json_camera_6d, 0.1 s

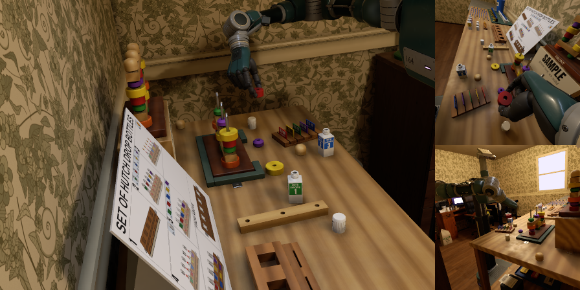R 117 -162 1236, 45 85 26, -39 45 -80, 19, tips 15 22 124, 15 68 125, 7 44 64, -10 41 57, -22 41 51. Base. Camera 572, -10 -89 -45
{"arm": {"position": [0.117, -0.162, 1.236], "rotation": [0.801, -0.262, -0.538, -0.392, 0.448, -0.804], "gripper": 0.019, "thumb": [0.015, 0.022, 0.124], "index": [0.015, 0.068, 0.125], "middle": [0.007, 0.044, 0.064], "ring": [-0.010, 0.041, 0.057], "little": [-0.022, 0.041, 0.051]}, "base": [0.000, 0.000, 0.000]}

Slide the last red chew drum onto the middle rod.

{"arm": {"position": [0.071, -0.164, 1.186], "rotation": [0.754, -0.211, -0.622, -0.502, 0.425, -0.753], "gripper": 0.004, "thumb": [0.015, 0.032, 0.122], "index": [0.016, 0.058, 0.122], "middle": [0.007, 0.045, 0.063], "ring": [-0.010, 0.043, 0.056], "little": [-0.022, 0.042, 0.051]}, "base": [0.000, 0.000, 0.000]}
